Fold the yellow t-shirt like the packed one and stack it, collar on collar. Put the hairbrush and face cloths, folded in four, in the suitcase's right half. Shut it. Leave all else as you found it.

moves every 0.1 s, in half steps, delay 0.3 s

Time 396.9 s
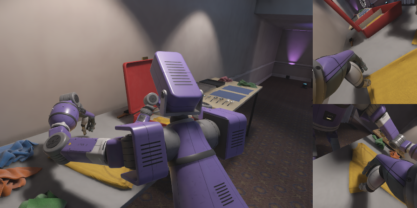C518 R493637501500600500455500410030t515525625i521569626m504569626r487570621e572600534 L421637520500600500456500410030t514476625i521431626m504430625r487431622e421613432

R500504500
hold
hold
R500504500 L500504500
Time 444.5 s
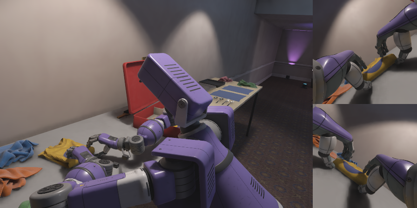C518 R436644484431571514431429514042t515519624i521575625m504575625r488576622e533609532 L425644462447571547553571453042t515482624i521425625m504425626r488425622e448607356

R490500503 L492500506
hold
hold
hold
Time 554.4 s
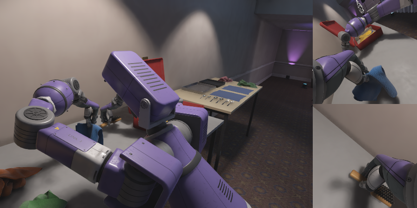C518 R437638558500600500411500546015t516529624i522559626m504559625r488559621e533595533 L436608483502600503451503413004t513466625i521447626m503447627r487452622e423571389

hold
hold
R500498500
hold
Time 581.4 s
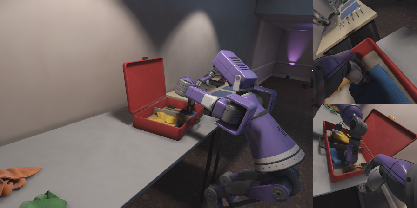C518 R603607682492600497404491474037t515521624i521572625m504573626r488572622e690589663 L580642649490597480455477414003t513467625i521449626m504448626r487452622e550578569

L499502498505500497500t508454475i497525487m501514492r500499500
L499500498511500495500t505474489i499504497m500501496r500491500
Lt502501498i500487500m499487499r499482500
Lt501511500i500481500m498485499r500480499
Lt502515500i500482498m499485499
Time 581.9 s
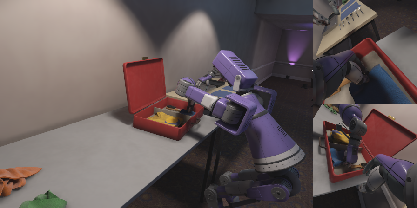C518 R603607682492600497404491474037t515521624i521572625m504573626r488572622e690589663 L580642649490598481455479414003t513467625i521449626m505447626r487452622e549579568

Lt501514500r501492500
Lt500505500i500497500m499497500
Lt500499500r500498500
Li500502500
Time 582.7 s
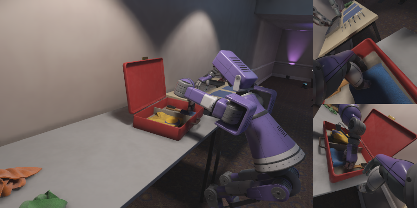C518 R603607682492600497404491474037t515521624i521572625m504573626r488572622e690589663 L580642649492598484454482413035t515478624i521428625m504428625r487428622e548579567

L501450502513500494500
Re498500501 L496436497514498493500e483474470
L491430491514496493500e482468464
L488432484510496493500e482474464
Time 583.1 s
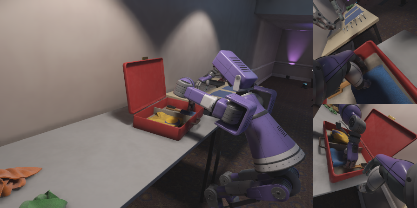C518 R603607682492600497404491474037t515521624i521572625m504573626r488572622e690589663 L580639649494599488454486412034t515477624i521429625m504428625r487428622e547579565

L481436476506496495500e481478462
L476440469507496496500e480476454
L471446463507494496500e477478444
L468454458507492496500e477480440
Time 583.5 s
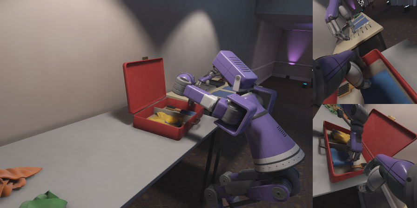C518 R603607682492600497404491474037t515521624i521572625m504573626r488572622e690589663 L579625648498600497455497411034t515477624i521429625m504428625r487428622e543573558

L465462452505490497500
L464466449505492497500
L464474449505494497500
L466484454505494497500
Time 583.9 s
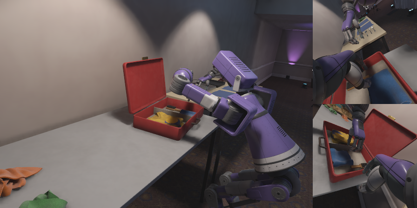C518 R603607682492600497404491474037t515521624i521572625m504573626r488572622e690589663 L573614641501600503459503409034t515477624i521429625m504428625r487428622e539569547

L473490464
L480494474502496499500
L490498485
hold
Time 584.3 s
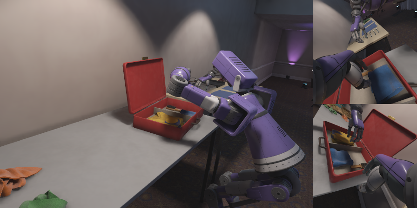C518 R603607682492600497404491474037t515521624i521572625m504573626r488572622e690589663 L566608630502600508465508407034t515477624i521429625m504428625r487428622e534568534

hold
L499500503
hold
L502502504t500503500i500497500m500497500r500497500
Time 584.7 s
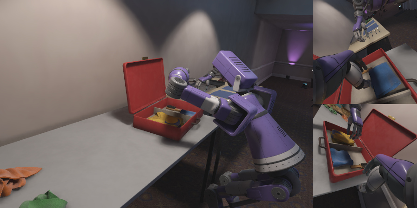C518 R603607682492600497404491474037t515521624i521572625m504573626r488572622e690589663 L563607627503600509466509406034t515477624i521429625m504428625r487428622e533569529

L511508513498502501500t500508500i500492500m500492500r500492500e504494513
L520516526498504501500e509494531
L528526540496504502500
L533538549494506501500
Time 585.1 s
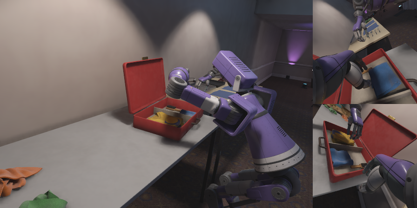C518 R603607682492600497404491474037t515521624i521572625m504573626r488572622e690589663 L563607627503600508466509406035t515478624i521428625m504428625r487427622e533569530

L535544549495506503500
L534550546495506503500
L532556542495508503500e519518557
L527560538496508502500e518520549
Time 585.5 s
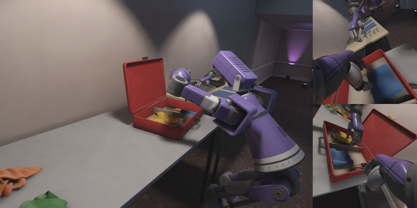C518 R603607682492600497404491474037t515521624i521572625m504573626r488572622e690589663 L569612634502600505463506407049t515485624i521421625m503420625r487420622e535569539

L524564531495508503500
L519566524495508503500
L512568514495506503500
L506564508496504502500
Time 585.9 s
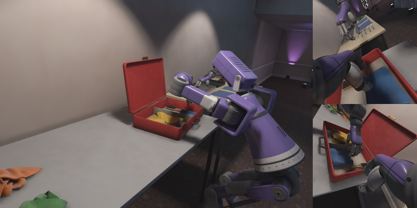C518 R603607682492600497404491474037t515521624i521572625m504573626r488572622e690589663 L575624643501600501458501409050t515485624i521421625m503420625r487420622e539573552

L502550504
L500534500e501512506
L500518500
hold
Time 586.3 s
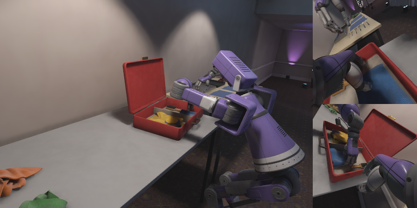C518 R603607682492600497404491474037t515521624i521572625m504573626r488572622e690589663 L578638647499600497454497411050t515485624i521421625m503420625r487420622e541580558

hold
hold
Lt500496500i500503500m501503500r500503500
Lt500494500i500505500m501505500r500505500
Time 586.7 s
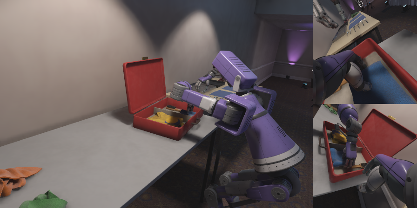C518 R603607682492600497404491474037t515521624i521572625m504573626r488572622e690589663 L578643647499600497454497411050t515485624i521421625m503420625r487420622e541582559

Li500505500m500505500r500505500
Lt500496500i500505500m500505500r500505500
Lt500496500i500505500m500505500r500505500
Li500505500m500505500r500505500
Lt500496500i500505500m500505500r500505500
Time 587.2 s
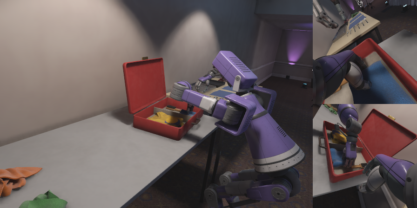C518 R603607682492600497404491474037t515521624i521572625m504573626r488572622e690589663 L578643647499600497454497411040t515480624i521426625m504425625r487425622e541582559

Lt500496500i500506500m500505500r500505500
Lt500496500i500506500m500505500r500505500
Lt500496500i500506500m500505500r500505500
Lt500495500i500506500m500505500r500505500
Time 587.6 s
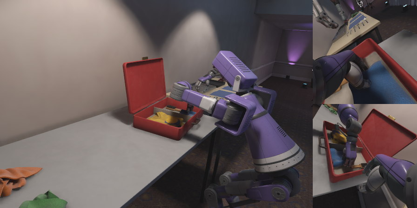C518 R603607682492600497404491474037t515521624i521572625m504573626r488572622e690589663 L578643647499600497454497411030t515477624i521432626m504432625r487431622e541582559

Lt500495500i500506500m500505500r500505500
Lt500495500i500506500m500505500r500505500
Lt500495500i500507500m500505500r500505500
Lt500494500i500508499m500505500r500505500
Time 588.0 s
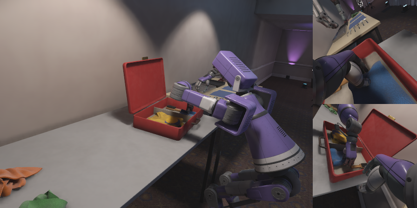C518 R603607682492600497404491474037t515521624i521572625m504573626r488572622e690589663 L578643647499600497454497411019t515472625i521439626m504438625r487438622e541582559

Lt500493500i500509499m500505500r500505500
Lt500492499i499509498m500506499r500506500
Lt500496499i499504499m500506499r500506500
Lm500507499r500506500
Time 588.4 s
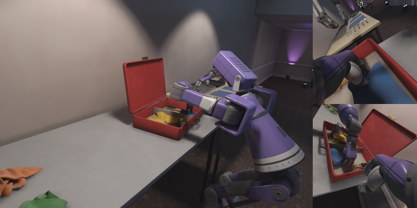C518 R603607682492600497404491474037t515521624i521572625m504573626r488572622e690589663 L578643647499600497454497411011t515470625i522444627m504443626r487444622e541582559

Lr500505500
Lt501492498i500503499
Lt503475493i499514495m500505497
Lt505458482i498523489m501510494
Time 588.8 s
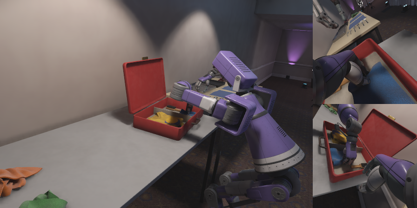C518 R603607682492600497404491474037t515521624i521572625m504573626r488572622e690589663 L578642647499600497454497411009t514472626i521448626m504448626r487451622e541582559

Lt508448471i496529484m501514491
hold
hold
L502498504504500498500
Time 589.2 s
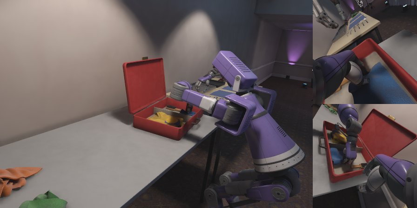C518 R603607682492600497404491474037t515521624i521572625m504573626r488572622e690589663 L578643647499600497454497411004t513469625i521450626m504449626r487452622e541582559

L502496508507500496500t508450471i496530483m499515491
L504494513511500495500
L506492517513500494500
L507494519514500493500
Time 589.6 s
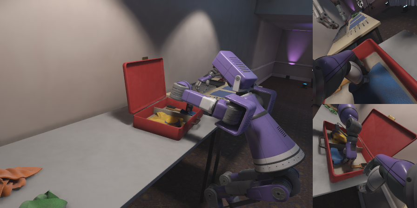C518 R603607682492600497404491474037t515521624i521572625m504573626r488572622e690589663 L578642648500600498454498411003t514468625i522449626m506449626r487452623e541582559

L505498520514500493500
L504500518514500493500
L504502518513500494500
L504502513511500495500
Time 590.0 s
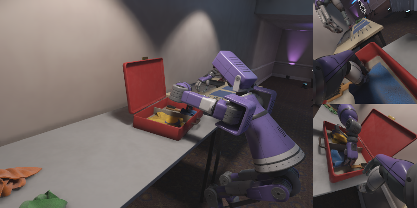C518 R603607682492600497404491474037t515521624i521572625m504573626r488572622e690589663 L580641651504600507454508412003t513467625i521449626m504449626r487451623e541584558

L504502509509500496500
L502502504
Lr501502499
L501500502
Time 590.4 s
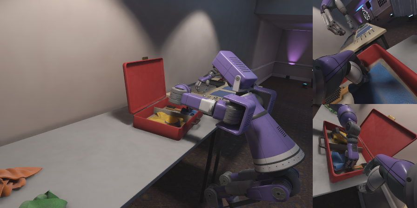C518 R603607682492600497404491474037t515521624i521572625m504573626r488572622e690589663 L581641655508598516454518413003t514467625i521448626m504449626r487451623e540588558

hold
hold
L500498500
L498486496496500502500
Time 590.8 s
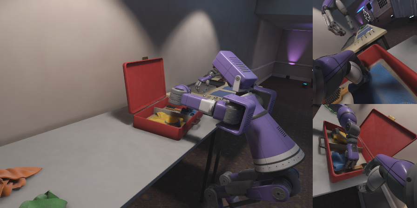C518 R603607682492600497404491474037t515521624i521572625m504573626r488572622e690589663 L581641655509598517454519413003t514467625i521448626m504449626r487451623e540589558

L497472490491500504500
L496458482486500507500e506452499
L494448478482500509500
L489444474482500509500
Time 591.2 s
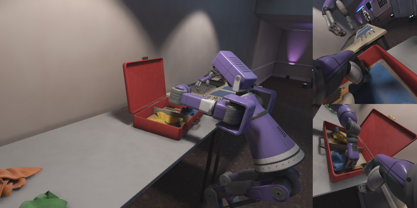C518 R603607682492600497404491474037t515521624i521572625m504573626r488572622e690589663 L581639655508599515454517413003t514467625i521448626m504449626r487451623e540588558

L489446470484500508500
L486448467486500507500
L485450465486500507500
L484452463486500507500
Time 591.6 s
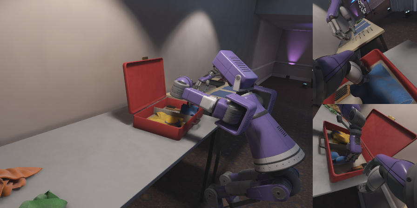C518 R603607682492600497404491474037t515521624i521572625m504573626r488572622e690589663 L579629649502600503454504411003t514467625i521449626m504449626r487451623e541578558

L484454463487500506500
L484452463489500505500e501466479
L483454461489500505500e502464477
L483456461489500505500
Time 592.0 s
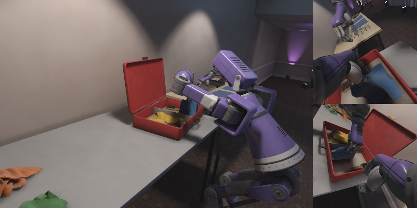C518 R603607682492600497404491474037t515521624i521572625m504573626r488572622e690589663 L576619642497600493454493412003t514467625i521449626m504449625r487451623e541571554

L481456462491500504500
L482458464493500504500
L483462466493500504500m501515492
L487470473493500504500i496530483
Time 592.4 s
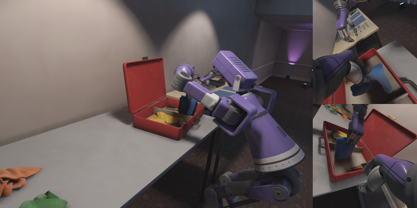C518 R603607682492600497404491474037t515521624i521572625m504573626r488572622e690589663 L572609633493599487454485412003t514467625i521449626m504449625r487452623e541564549

L491480482
hold
L498498496498500501500
L500500500
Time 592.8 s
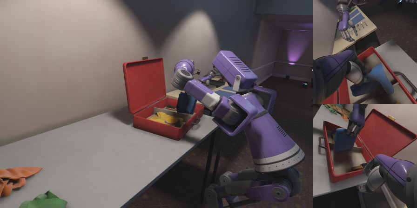C518 R603607682492600497404491474037t515521624i521572625m504573626r488572622e690589663 L569602627491598482455480413003t514468625i521449626m505450625r487452623e541561545

hold
hold
hold
hold
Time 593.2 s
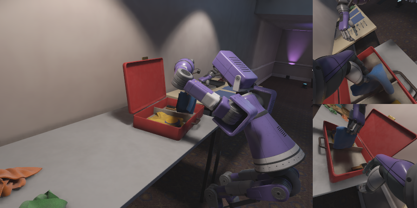C518 R603607682492600497404491474037t515521624i521572625m504573626r488572622e690589663 L568601626490598482455479413003t514468625i522449626m505450625r487452623e541560544

hold
hold
hold
hold
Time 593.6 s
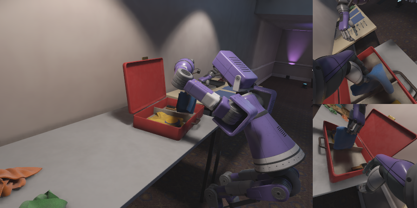C518 R603607682492600497404491474037t515521624i521572625m504573626r488572622e690589663 L568601626490598482455479413003t514468625i522449626m505450625r487452623e541560545

hold
hold
hold
hold
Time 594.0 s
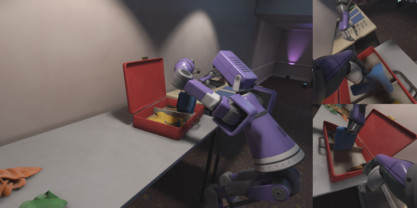C518 R603607682492600497404491474037t515521624i521572625m504573626r488572622e690589663 L568601626490598482455479413003t514468625i522449626m505450625r487452623e541560545

hold
hold
hold
hold
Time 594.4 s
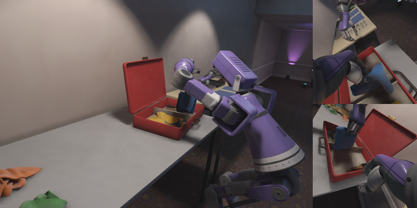C518 R603607682492600497404491474037t515521624i521572625m504573626r488572622e690589663 L568601626490598482455479413003t514468625i522449626m505450625r487452623e541560545

hold
hold
hold
hold
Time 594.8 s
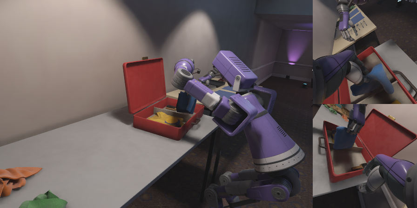C518 R603607682492600497404491474037t515521624i521572625m504573626r488572622e690589663 L568601626490598482455479413003t514468625i522449626m505450625r487452623e541560545

hold
hold
hold
hold
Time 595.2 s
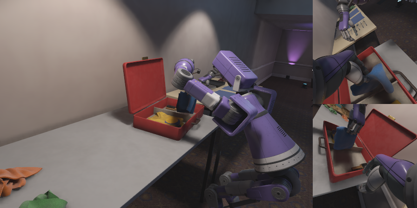C518 R603607682492600497404491474037t515521624i521572625m504573626r488572622e690589663 L568601626490598482455479413003t514468625i522449626m505450625r487452623e541560545

hold
hold
hold
hold
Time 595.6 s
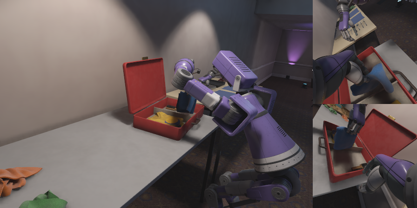C518 R603607682492600497404491474037t515521624i521572625m504573626r488572622e690589663 L568601626490598482455479413003t514468625i522449626m505450625r487452623e541560545

hold
hold
hold
L501512502495500503500
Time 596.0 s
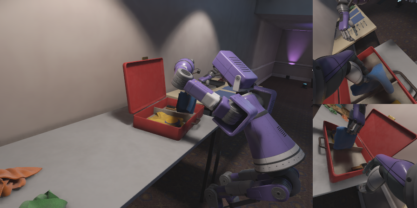C518 R603607682492600497404491474037t515521624i521572625m504573626r488572622e690589663 L568601626490598482455479413003t514468625i522449626m505450625r487452623e541560545

L502524504491500504500e508498516
L503538505486500507500e512500525
L504544509482502509500e518502536
L506550513482500509500
